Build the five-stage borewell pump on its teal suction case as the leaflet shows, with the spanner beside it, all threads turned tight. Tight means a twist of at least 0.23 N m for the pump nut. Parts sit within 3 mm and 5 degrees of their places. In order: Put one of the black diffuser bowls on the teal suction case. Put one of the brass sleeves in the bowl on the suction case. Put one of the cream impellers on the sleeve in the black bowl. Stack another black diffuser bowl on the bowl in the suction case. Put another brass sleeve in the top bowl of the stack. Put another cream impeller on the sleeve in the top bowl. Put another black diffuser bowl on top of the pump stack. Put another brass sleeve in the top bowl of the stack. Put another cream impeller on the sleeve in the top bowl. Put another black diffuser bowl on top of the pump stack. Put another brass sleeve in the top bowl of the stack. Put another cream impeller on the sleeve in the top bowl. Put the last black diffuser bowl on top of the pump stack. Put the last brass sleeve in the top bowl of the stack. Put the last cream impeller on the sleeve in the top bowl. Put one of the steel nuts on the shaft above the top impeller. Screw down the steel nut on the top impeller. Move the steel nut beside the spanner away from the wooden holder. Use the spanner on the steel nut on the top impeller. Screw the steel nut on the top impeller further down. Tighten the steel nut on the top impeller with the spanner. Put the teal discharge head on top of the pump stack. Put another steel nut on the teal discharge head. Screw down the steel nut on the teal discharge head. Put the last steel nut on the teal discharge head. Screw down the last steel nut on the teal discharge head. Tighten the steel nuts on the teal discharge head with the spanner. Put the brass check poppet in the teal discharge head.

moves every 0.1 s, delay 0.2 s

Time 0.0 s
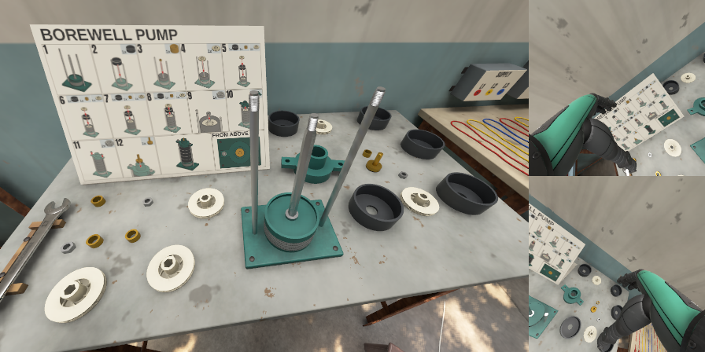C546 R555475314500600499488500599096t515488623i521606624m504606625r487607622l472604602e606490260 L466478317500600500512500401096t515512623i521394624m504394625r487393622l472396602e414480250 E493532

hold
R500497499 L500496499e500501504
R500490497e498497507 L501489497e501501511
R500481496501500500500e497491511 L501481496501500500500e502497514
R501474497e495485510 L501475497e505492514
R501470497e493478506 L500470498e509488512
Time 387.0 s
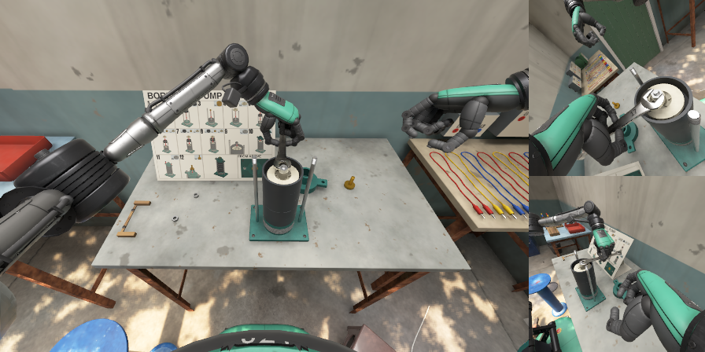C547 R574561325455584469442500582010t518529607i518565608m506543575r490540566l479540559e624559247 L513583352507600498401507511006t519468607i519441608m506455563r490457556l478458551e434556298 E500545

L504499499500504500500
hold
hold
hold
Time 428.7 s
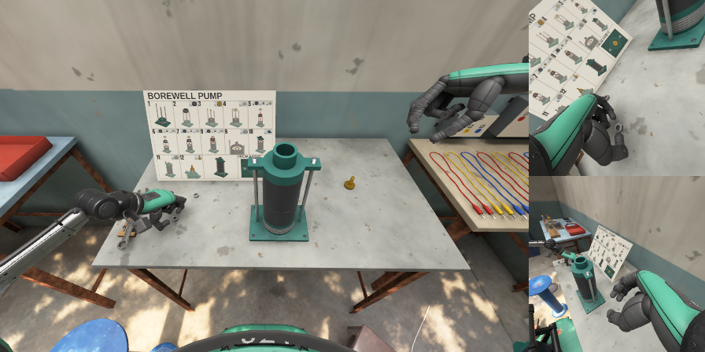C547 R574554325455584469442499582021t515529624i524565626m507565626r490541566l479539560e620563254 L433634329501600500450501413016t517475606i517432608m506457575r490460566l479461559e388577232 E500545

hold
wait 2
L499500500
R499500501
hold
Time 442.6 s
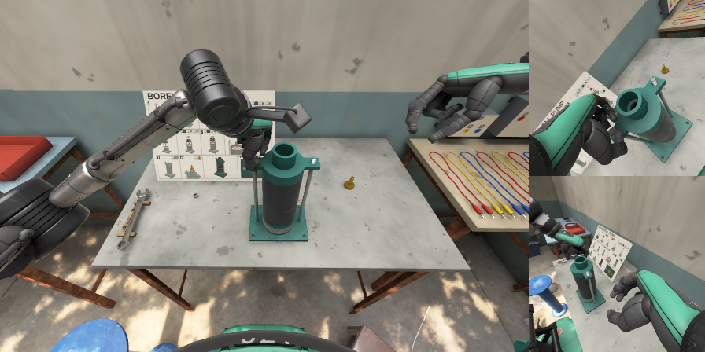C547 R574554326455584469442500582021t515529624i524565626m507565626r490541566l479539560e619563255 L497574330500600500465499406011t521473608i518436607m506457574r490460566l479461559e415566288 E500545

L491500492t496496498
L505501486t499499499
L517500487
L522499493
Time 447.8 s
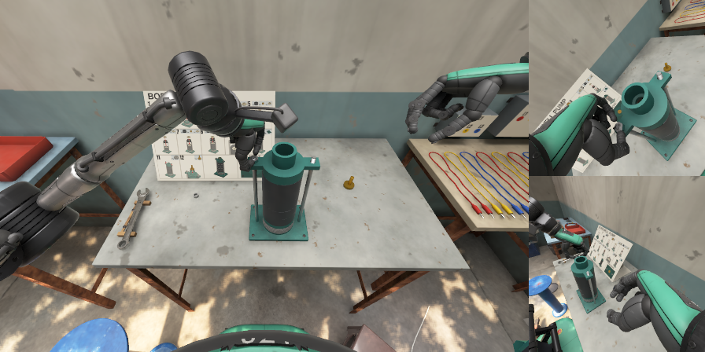C547 R574554326455584469442500582021t515529624i524565626m507565626r490541566l479539560e619563255 L492575330500600500466500406009t518471607i518436608m506457574r490460566l479461559e412567286 E500545

L516500488
L522499493
L520500501
L510501509
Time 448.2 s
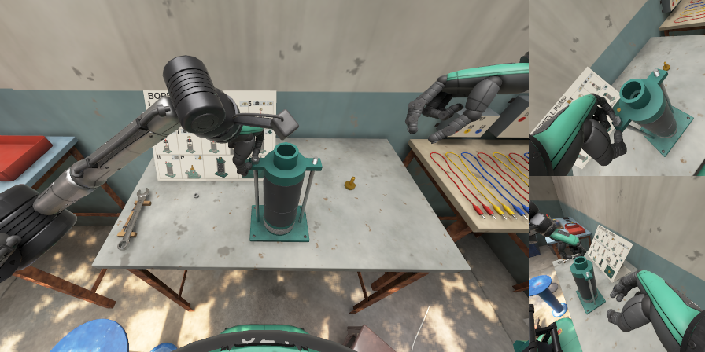C547 R574554326455584469442500582021t515529624i524565626m507565626r490541566l479539560e620563255 L495575326500600500466500406010t517470606i517433609m506457574r490460566l479461559e413567285 E500545

L494500514
L483500513
L478500506
L479501500t496499500
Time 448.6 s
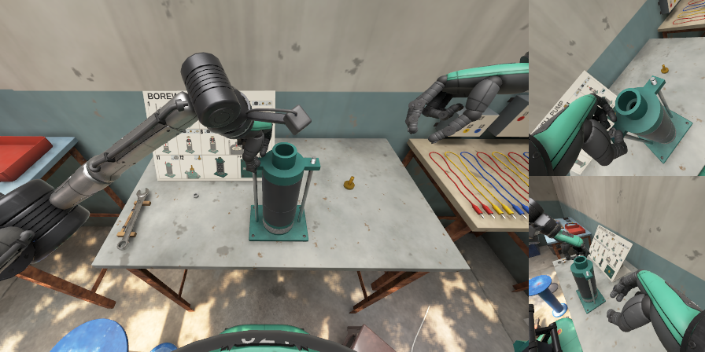C547 R574554326455584469442500582021t515529624i524565626m507565626r490541566l479539560e619563255 L498575330500600499466499406010t520471607i518436608m506457574r490460566l479461559e416567288 E500545

L494501497t495497499e493498497
L510500495t498499499
L513499496t499500500
hold
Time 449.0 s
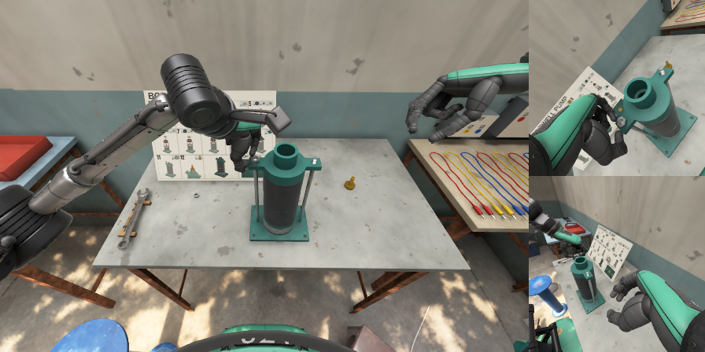C547 R574554326456584469442500582021t515529624i524565626m507565626r490541566l479539560e620563255 L493575329500600500466500406009t517470607i518436608m506457574r490460566l479461559e412567285 E500545

L501500498t501500500
hold
L497500500
L491500503i500502499
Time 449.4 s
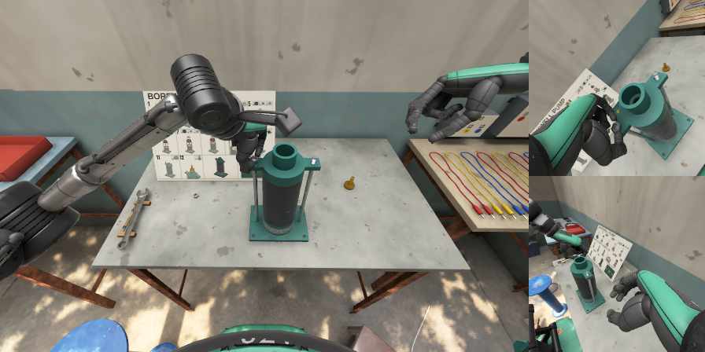C547 R574554326455584469442500582021t515529624i524565626m507565626r490541566l479539560e619563255 L495575329500600500466500406010t517471607i517435608m506457574r490460566l479461559e414566286 E500545

L486500503
L492500495
L504499488
L516499488i500501500
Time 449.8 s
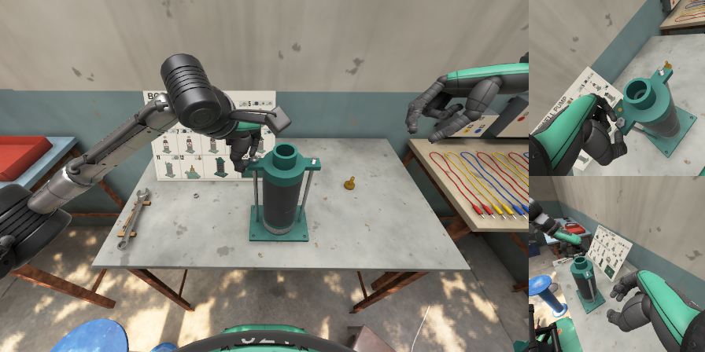C547 R574554326455584469442500582021t515529624i524565626m507565626r490541566l479539560e619563255 L492575329500600500466500406009t518470606i518436608m506457574r490460566l479461559e411566285 E500545

L523500492
L521500500i501507497
L512501507i502509496
L496500511i502509496
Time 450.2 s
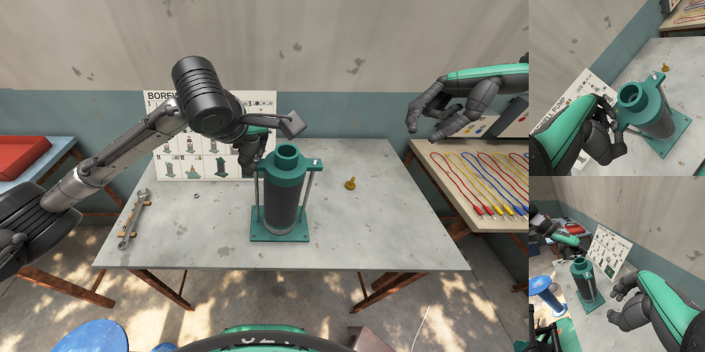C547 R574554326455584469442500582021t515529624i524565626m507565626r490541566l479539560e620563254 L498575327500600500467500406012t518470606i517431610m506457574r490460566l479461559e416567287 E500545

L485500511
L479500505i500501500
L480500499i499497502
L491501491t497496499
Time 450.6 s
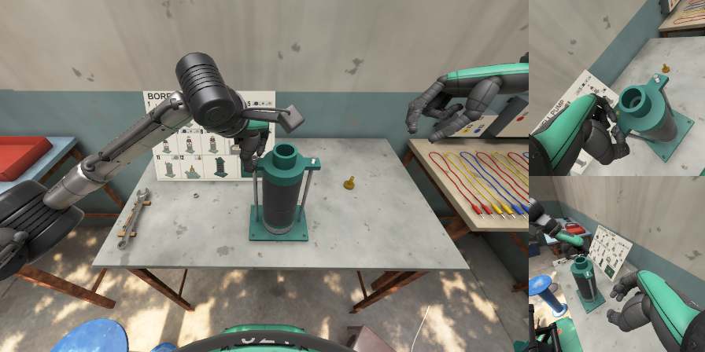C547 R574554326455584469442500582021t515529624i524565626m507565626r490541566l479539560e619563255 L495575331500600500466500406011t520474607i519439606m506457574r490460566l479461559e415567287 E500545

L505500487t499499500
L517500488
L523500492
L519500500i501507498
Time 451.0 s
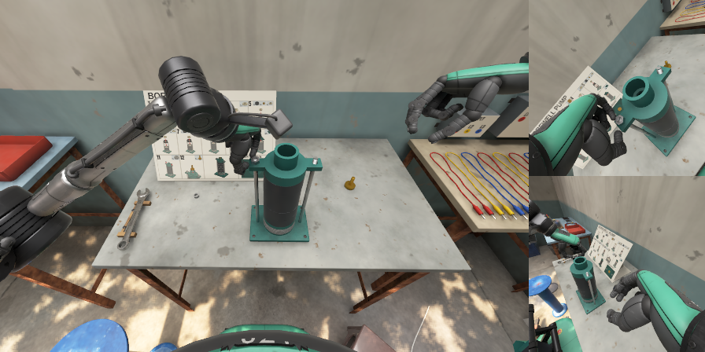C547 R574554326455584469442500582021t515529624i524565626m507565626r490541566l479539560e620563254 L494575327500600500467500406011t517470607i517430610m506457574r490460566l479461559e413567285 E500545

L510501507i502509497
L496500511i502509497
L486500511i501505498
L479500506t499499499i500503498
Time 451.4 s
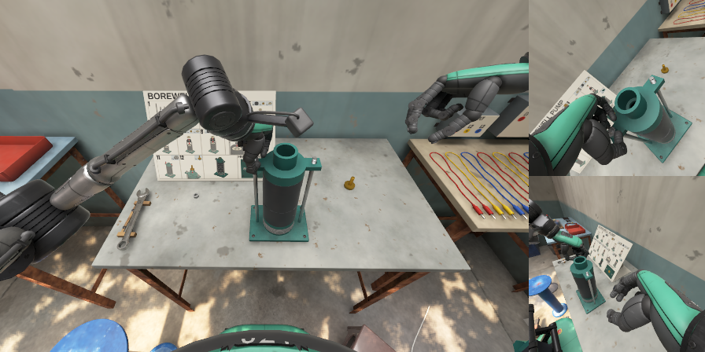C547 R574554326455584469442500582021t515529624i524565626m507565626r490541566l479539560e619563255 L499575329500600500466500406009t517471606i518436608m506457574r490460566l479461559e417567288 E500545

L479501499i499499500
L490501492t497496498i499497501
L504500487t500499500
L517500488e510499507
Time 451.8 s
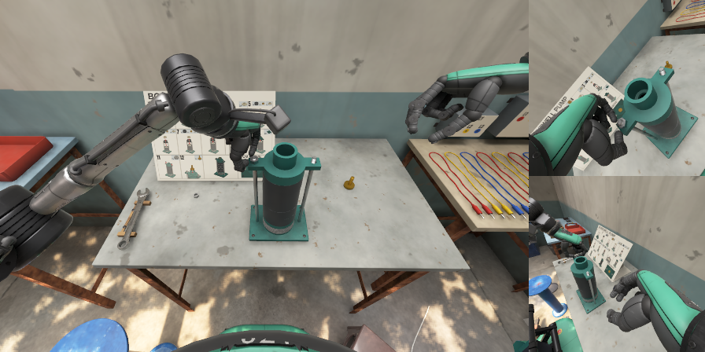C547 R574554326455584469442500582021t515529624i524565626m507565626r490541566l479539560e620563255 L492575329500600500466500406008t517470606i518438607m506457574r490460566l479461559e411567284 E500545

L522500493i500499501
L521501501
L510501509
L495501514i500501500
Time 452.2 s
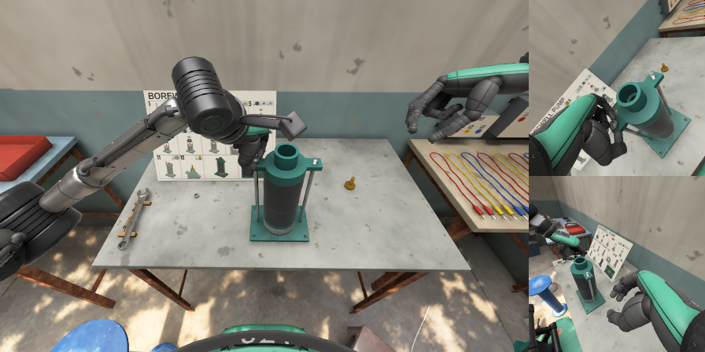C547 R574554326455584469442500582021t515529624i524565626m507565626r490541566l479539560e620563255 L498575326500600500466500406009t517470606i517435608m506457574r490460566l479461559e415567286 E500545

L484501513
L478501506
L478501500t496499500
L489501493t495498499
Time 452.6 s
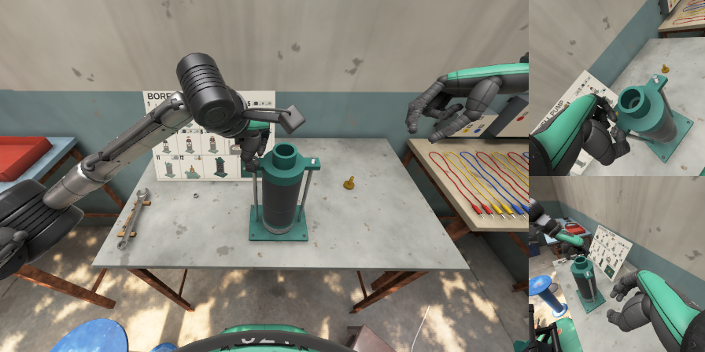C547 R574554326455584469442500582021t515529624i524565626m507565626r490541566l479539560e619563255 L496575330500600500465500406010t524472607i518436607m506457574r490460566l479461559e415566288 E500545

L503500487t498499499i500499500
L516500488
L523500492i501503499
L521500500i501506498
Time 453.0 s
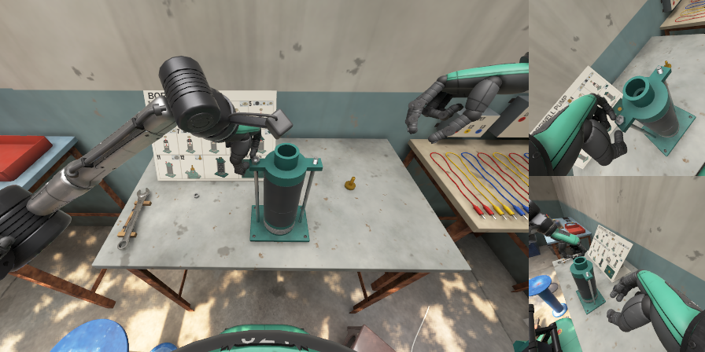C547 R574554326456584469442500582021t515529624i524565626m507565626r490541566l479539560e620563254 L494575327500600500467500406011t517470606i517431609m506457574r490460566l479461559e413567284 E500545

L511500507t500500501i501508498
L496500511i501508498
L485500511t501500500i501505499
L478500506t499499499
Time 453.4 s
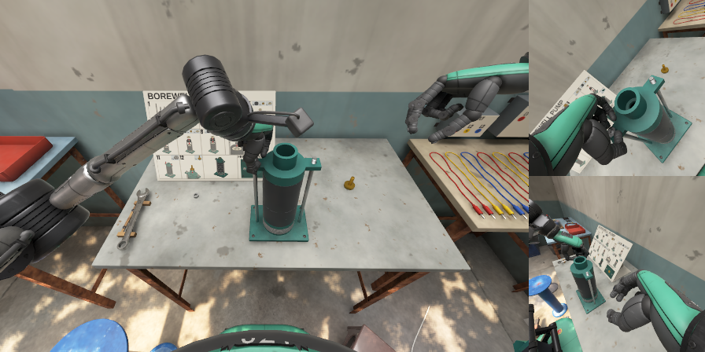C547 R574554326455584469442500582021t515529624i524565626m507565626r490541566l479539560e619563255 L499575329500600500466500406009t517470606i518436608m506457574r490460566l479461559e417567288 E500545

L478501500i500499500
L489501492i499497501
L503500487
L516500488
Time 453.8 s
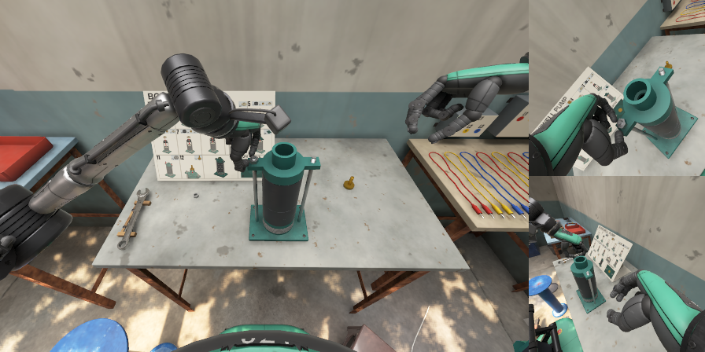C547 R574554326455584469442500582021t515529624i524565626m507565626r490541566l479539560e619563255 L492575330500600500466500406008t518470606i518438607m506457574r490460566l479461559e412567285 E500545

L523500493
L523501500t500500501
L512502509
L495501514i500501500
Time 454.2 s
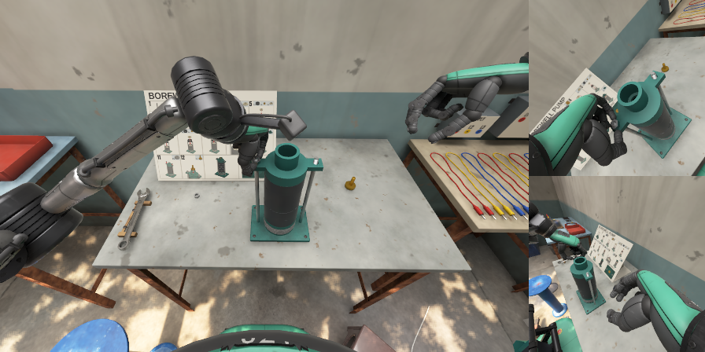C547 R574554326455584469442500582021t515529624i524565626m507565626r490541566l479539560e620563255 L498575327500600500466500406009t517470606i518436608m506457574r490460566l479461559e417567287 E500545

L483500513
L478500506e481496492
L479501500t496499499
L492501497t492497498
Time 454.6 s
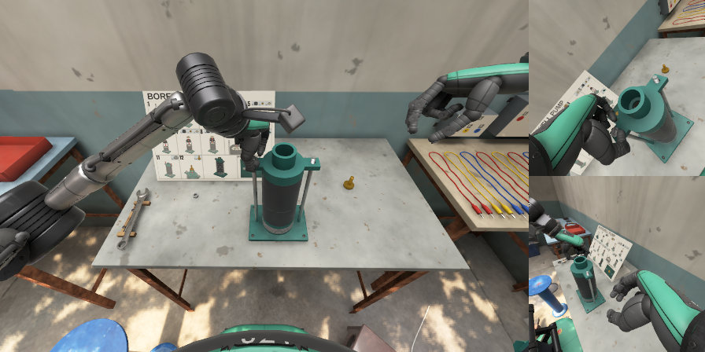C547 R574554326455584469442500582021t515529624i524565626m507565626r490541566l479539560e619563255 L496575330500600500465500406010t524472607i518436608m506457574r490460566l479461559e415567287 E500545

L508498496t497500499i500498500
L510491498t499501500
L505487502i500499500
L498487505
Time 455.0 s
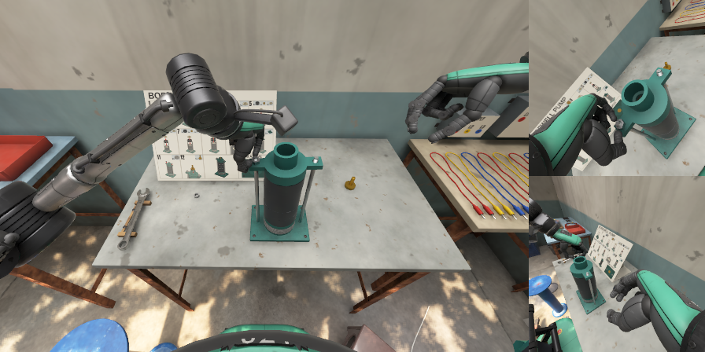C547 R574554326456584469442500582021t515529624i524565626m507565626r490541566l479539560e620563255 L495575329500600500466500406009t517470606i518435608m506457574r490460566l479461559e413566285 E500545

L496491507t501500500
L495495507
L497497505
hold
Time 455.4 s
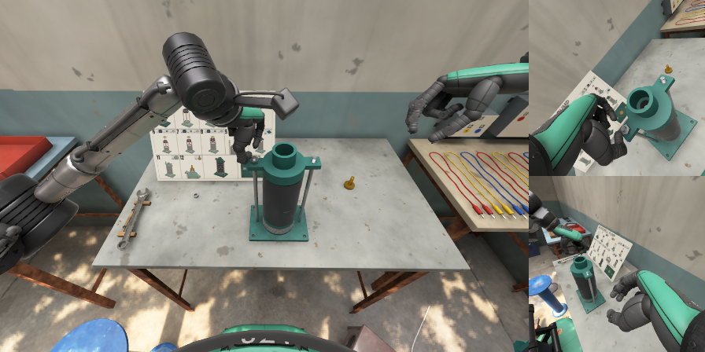C547 R574554326455584469442500582021t515529624i524565626m507565626r490541566l479539560e620563255 L494570331500600500466500406010t517471606i518435608m506457574r490460566l479461559e414564288 E500545

L500499501
hold
hold
hold
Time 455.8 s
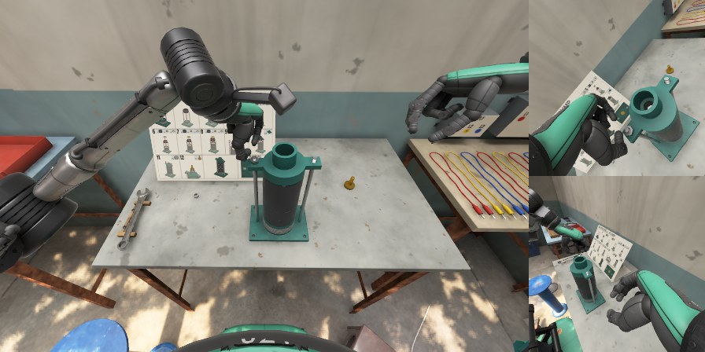C547 R574554326455584469442500582021t515529624i524565626m507565626r490541566l479539560e619563255 L494570332500600500466500406010t518471606i518435608m506457574r490460566l479461559e414563288 E500545

Rt500498501i500503501m500499499
Rt500489502i499514502m499490492
Rt500475502i497528501m498481475
Rt500466499i494533498m499479463
Rt500471497i494526496m500490462
hold
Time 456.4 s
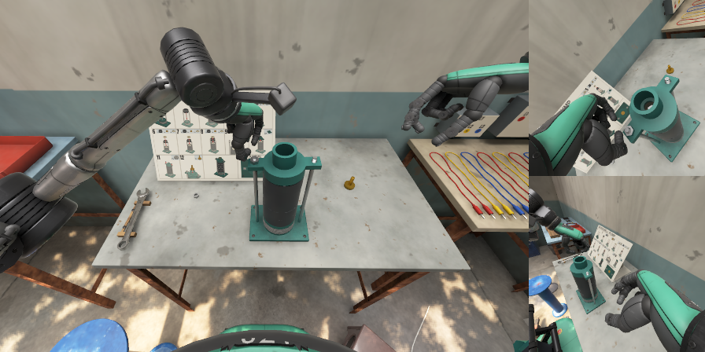C547 R574554326455584469442500582042t515511627i522587628m505549607r490541566l479539560e619563255 L494570332500600500466500406010t518471606i518435608m506457574r490460566l479461559e414563288 E500545

Ri497504498m501500491
Rm501501496
hold
hold
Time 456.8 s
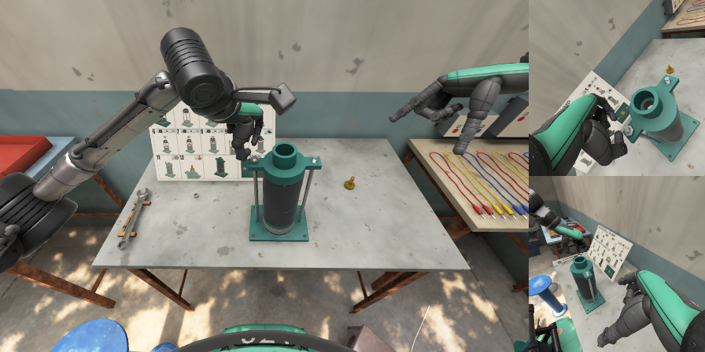C547 R574554326455584469442500582069t515488623i516603625m506543577r490541566l479539560e620563255 L494570332500600500466500406010t518471606i518435608m506457574r490460566l479461559e414563288 E500545

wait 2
L495497501500501500500t499504500i499497500
L489497502500503500500
L477509505500506500500
L467525507500509501500i500499500
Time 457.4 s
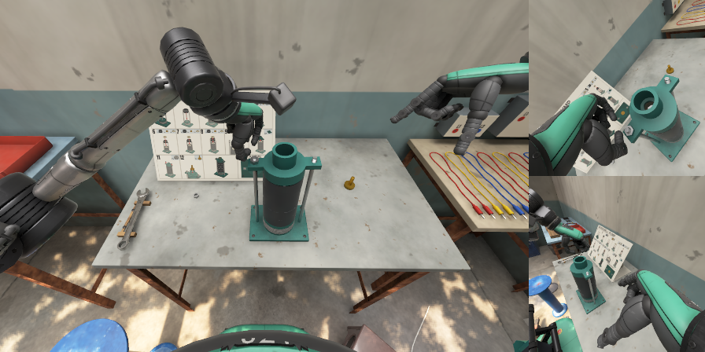C547 R574554326455584469442500582070t515488623i516601625m507544574r490541566l479539560e619563255 L493570332500600500466500406011t517472606i517434608m506457574r490460566l479461559e414563288 E500545

L462537509501510501500
L462540510502511502500
L464542511503511504500
L466543511504512506500
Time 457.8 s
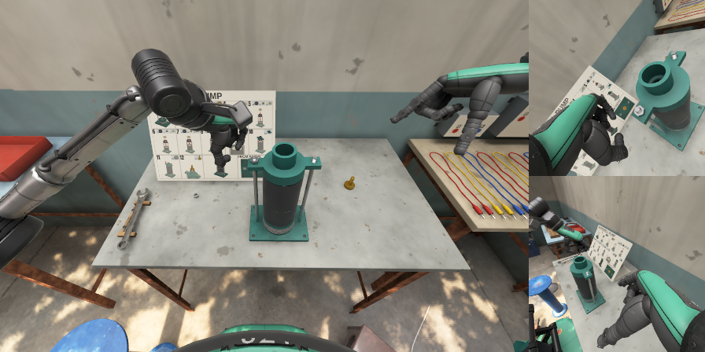C547 R574554326455584469442500582070t515488623i516601625m507544574r490541566l479539560e619563255 L482578335499600500455500410016t517475606i517432608m506457574r490460566l479461559e402566278 E500545

L469545511505511506500
L469546511505510506500
L470547511504510505500
L470547511504509505500
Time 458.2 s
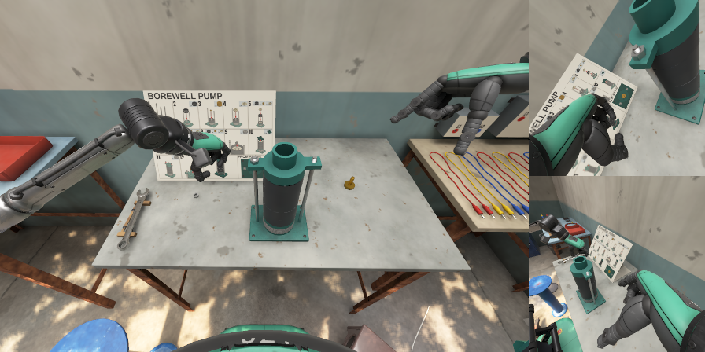C547 R574554326455584469442500582070t515488623i516601625m507544574r490541566l479539560e619563255 L467595340492599506441500419016t517475606i517432608m506457574r490460566l479461559e392567266 E500545

L471547511504509504500
L472546511504508504500
L473544511504507503500
L476540509503506503500
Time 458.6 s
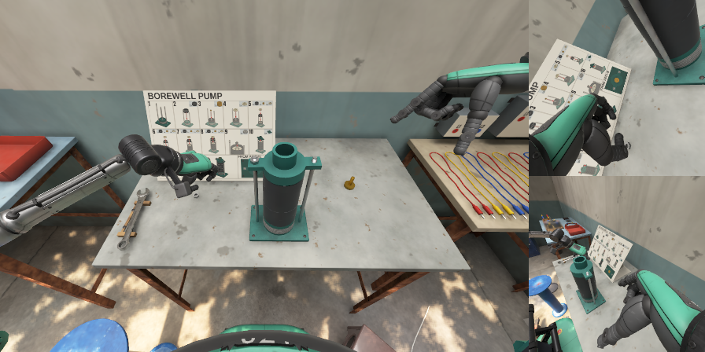C547 R574554326455584469442500582070t515488623i516601625m507544574r490541566l479539560e620563255 L454617345486598514430500429016t517475606i517432608m506457574r490460566l479461559e388568258 E500545

L482529507502505502500
L490519504502503501500
L495510502
L497506501501501500500
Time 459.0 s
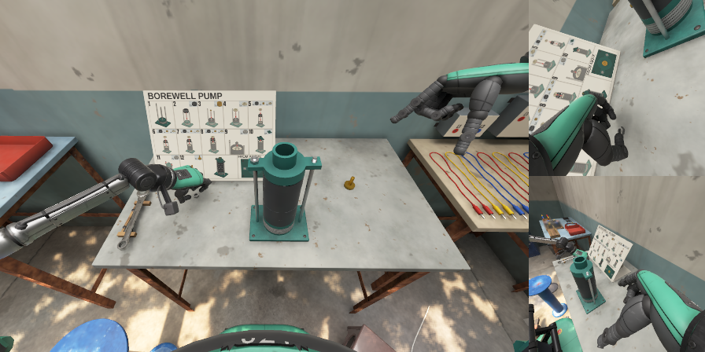C547 R574554326455584469442500582070t515488623i516601625m507544574r490541566l479539560e620563255 L445631349484597518424500435016t517475606i517432608m506457574r490460566l479461559e389569256 E500545

hold
L499501501
hold
hold
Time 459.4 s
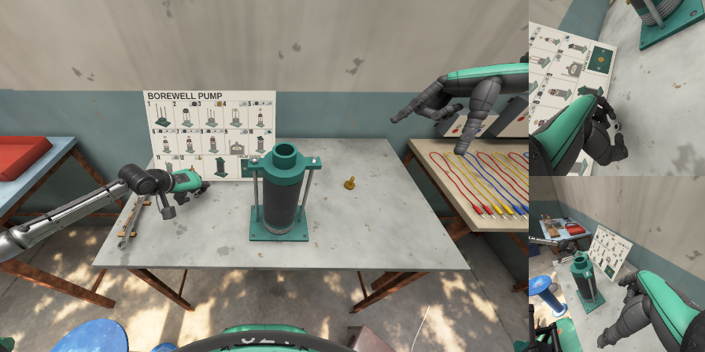C547 R574554326455584469442500582070t515488623i516601625m507544574r490541566l479539560e619563255 L443634350484597520424500435016t517475606i517432608m506457574r490460566l479461559e389570256 E500545

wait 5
L500500500500501501500
L499501500500504501500
L499502501500509500500
L499503502500513500500
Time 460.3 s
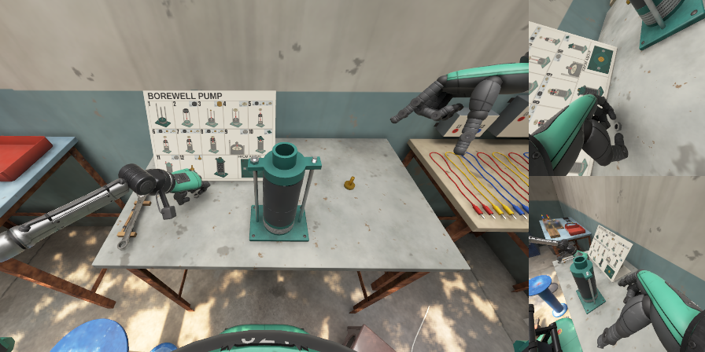C547 R574554326455584469442500582070t515488623i516601625m507544574r490541566l479539560e620563255 L443634350483597520423500436016t517475606i517432608m506457574r490460566l479461559e389570257 E500545

L499504503500514500500
L499505504500511500500
L500505505500506500500
hold
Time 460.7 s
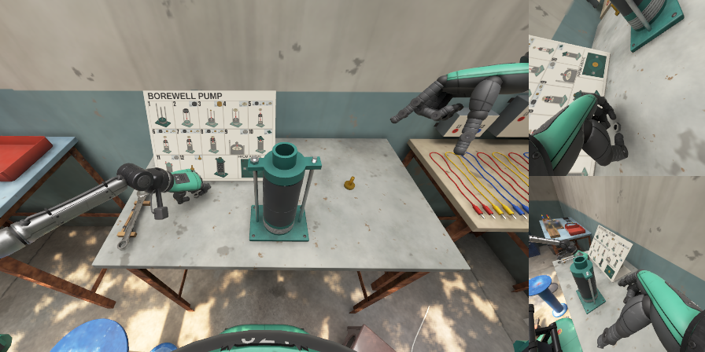C547 R574554326455584469442500582070t515488623i516601625m507544574r490541566l479539560e620563255 L443635351486597522414500448016t517475606i517432608m506457574r490460566l479461559e389569258 E500545

hold
L500500500
hold
hold
L500500501
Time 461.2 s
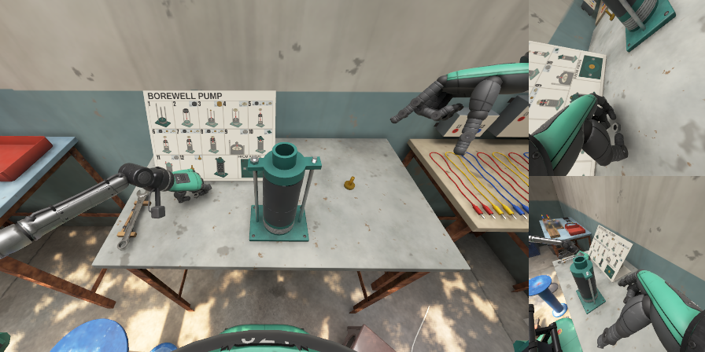C547 R574554326455584469442500582070t515488623i516601625m507544574r490541566l479539560e620563255 L443637352487597523412500453016t517475606i517432608m506457574r490460566l479461559e391570259 E500545

L500502502
L500503503
L500504504
L500503504
L501503504
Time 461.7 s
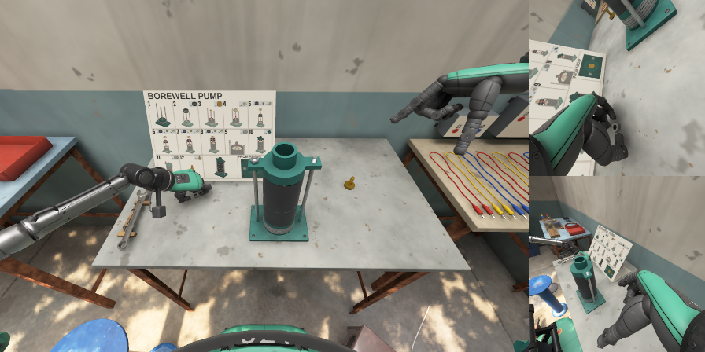C547 R574554326455584469442500582070t515488623i516601625m507544574r490541566l479539560e620563255 L443638353487597523412500453016t517475606i517432608m506457574r490460566l479461559e391571260 E500545

L500504504
L501504504
L500499499
hold
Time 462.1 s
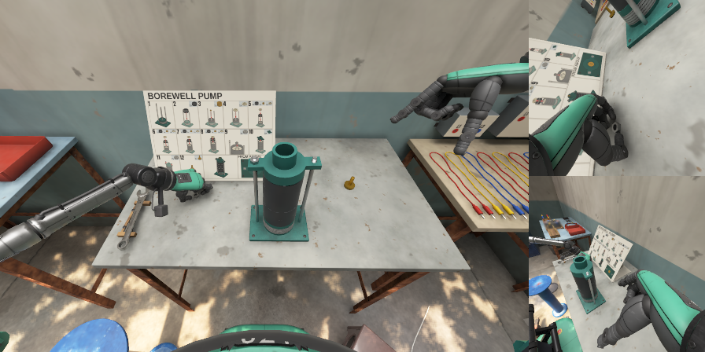C547 R574554326455584469442500582070t515488623i516601625m507544574r490541566l479539560e619563255 L443639355488597523412500453015t517475606i517433607m506457574r490460566l479461559e393572262 E500545

Li499498501
Li500499500
hold
hold
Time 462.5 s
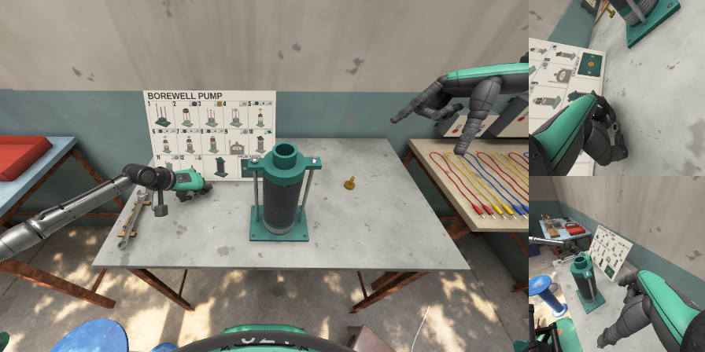C547 R574554326455584469442500582070t515488623i516601625m507544574r490541566l479539560e619563255 L443639354487597523412500453016t517475606i517431607m506457574r490460566l479461559e392571261 E500545

L500500500
Lt501496500i500504500
Lt501495500
Li501505500
Li500505500
Lt500499500i501505500
Lt500498500i501505500
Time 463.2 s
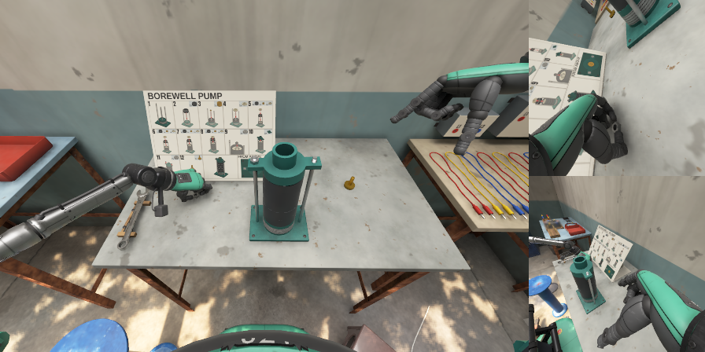C547 R574554326455584469442500582070t515488623i516601625m507544574r490541566l479539560e619563255 L443639354487597523412500453009t518470606i518436607m506457574r490460566l479461559e392571261 E500545

Lt500497500i501505500
Lt500501500i500501500
Lt500498499i500502499m500500499r500500499
Lt501496497i501504497m500500497r500500497l501500497
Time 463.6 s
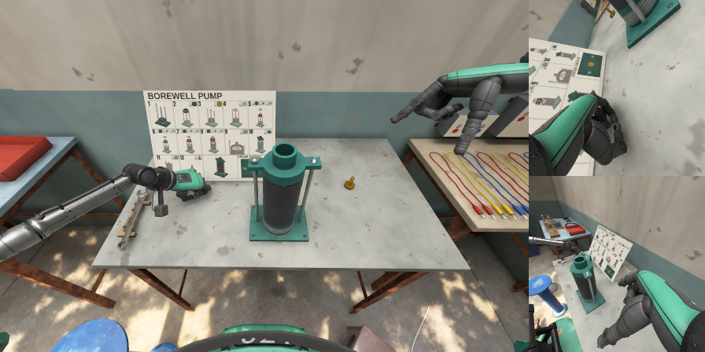C547 R574554326455584469442500582070t515488623i516601625m507544574r490541566l479539560e619563255 L444639354487597523412500453005t517469607i519440608m506457574r490460566l479461559e392571261 E500545

Lt501494497i501505497
Lt500495498i501507497m500500497r500500497
Lt500495498m500500497r500500497l501499498
Lm500500497l501499498
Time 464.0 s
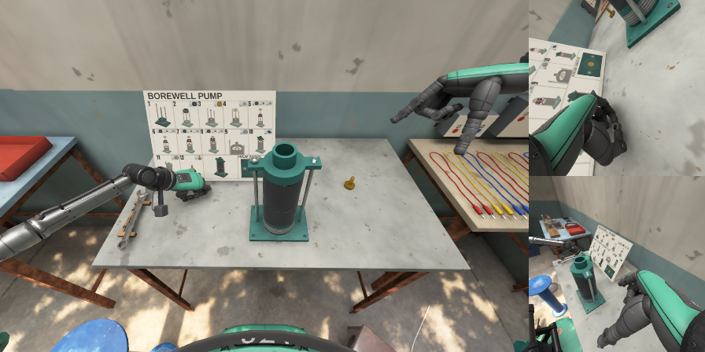C547 R574554326455584469442500582070t515488623i516601625m507544574r490541566l479539560e620563255 L443639354487597523412500453005t518468606i519440608m506457571r490460563l479461557e392571261 E500545

Lm500500497r500500497l500500498
Lm500500497l500500498
Lm500500497r500499497l500500498
hold
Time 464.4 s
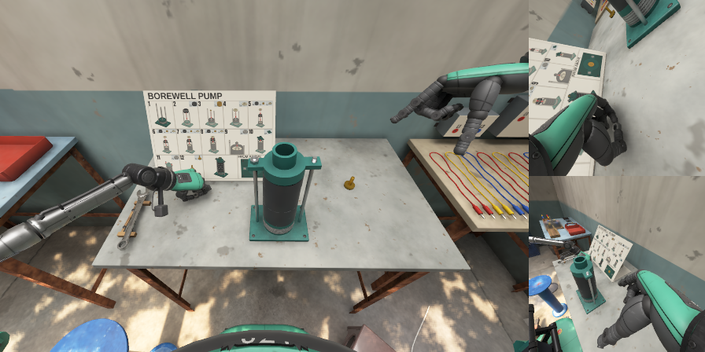C547 R574554326455584469442500582070t515488623i516601625m507544574r490541566l479539560e619563255 L443639354487597523412500453004t518468606i518440608m506457567r490460560l479460554e392571261 E500545

L500496500m500499498l500499499
L501487499m500499498r499499498l500499499
L504476496500503500500
L509468491500509500500
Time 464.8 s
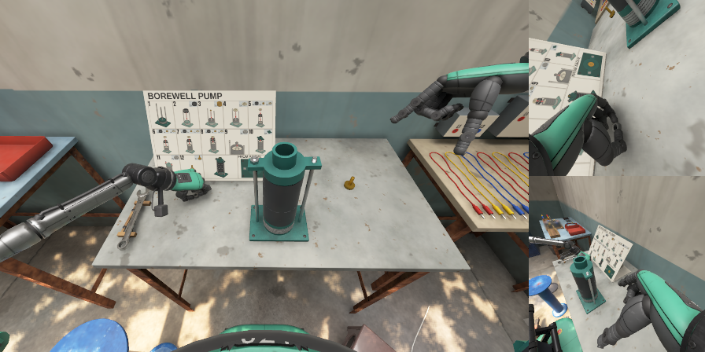C547 R574554326455584469442500582070t515488623i516601625m507544574r490541566l479539560e619563255 L443638354487597523412499453005t518468606i518440608m506456565r490459558l479460552e392571261 E500545

L515461485499514500500m500499499r500498499l500499499
L519455480499518500500
L522452478499519499500
L522452477499520499500
